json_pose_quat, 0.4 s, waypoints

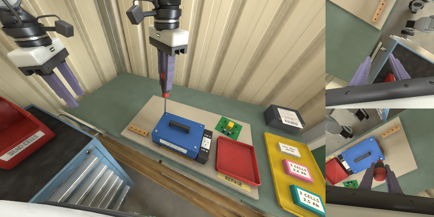R 489 49 281, 0 0 -100, 80 60 0, 29. L 400 350 257, 1 0 -100, -94 -34 0, 54. Base. Head 8 45. Camera 151 12 497, 70 10 -71, 14 -99 0
{"right": {"position": [0.489, 0.049, 0.281], "rotation": [0.001, -0.444, -0.896, 0.002], "gripper": 0.029}, "left": {"position": [0.400, 0.350, 0.257], "rotation": [0.000, 0.820, -0.573, 0.004], "gripper": 0.054}, "base": [0.000, 0.000, 0.000], "head": [0.138, 0.787]}

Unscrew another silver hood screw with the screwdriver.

{"right": {"position": [0.502, 0.043, 0.282], "rotation": [0.000, -0.757, -0.653, 0.000], "gripper": 0.000}}
